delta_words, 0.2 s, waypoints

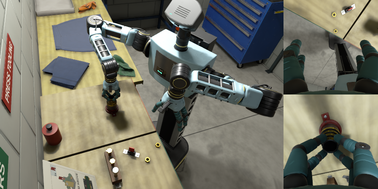R -107 908 806, 0 100 0, 100 0 5, 12, tips 19 -15 131, 19 14 131, -19 13 130, -19 -15 131. L 162 685 516, 0 100 0, -74 0 67, 112, tips 19 66 131, 19 -66 131, -19 -66 131, -19 66 131. Base. Camera 1878, 5 74 68, 100 -7 0

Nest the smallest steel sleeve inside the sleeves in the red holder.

R left 15 up 22 near 11 tipnear 1 cw 2 open 25t500483500i500518500m500517500r500483500 L right 0 B500500500
